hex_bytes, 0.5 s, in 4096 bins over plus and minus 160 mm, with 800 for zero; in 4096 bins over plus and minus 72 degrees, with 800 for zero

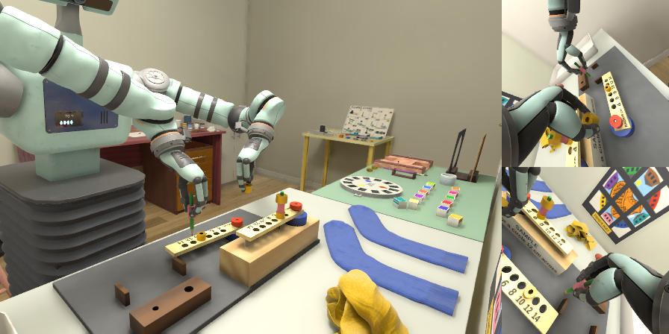R -105 233 547, 0 100 1, 76 0 -65, 9, tips 13 29 104, 20 49 105, 5 50 105. L -2 226 682, 0 100 -1, 35 1 94, 11, tips 13 -23 104, 13 -55 105, 6 -38 53. Camera 369, 1 25 97, 100 -4 0

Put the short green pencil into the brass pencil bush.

A596A68767FE7F2805FFF8008008008008008008008008008078077FC800800800FFF800800800800800800800800800
